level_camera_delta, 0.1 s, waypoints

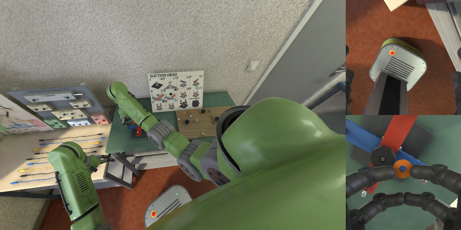R -266 622 439, 1 100 0, -78 1 -62, 14, tips 18 -15 131, 18 15 131, -18 6 130, -18 -6 130. L -386 670 145, 0 100 0, 44 0 90, 126, tips 18 74 147, 18 -74 147, -18 -74 147, -18 74 147. Base. Head -35 52. Camera 740, 0 79 62, 100 0 0

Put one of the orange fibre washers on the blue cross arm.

R456510501501497501487t500504498i500496499m500496498r500504498 L501499500500500500500 B500500500 E502500
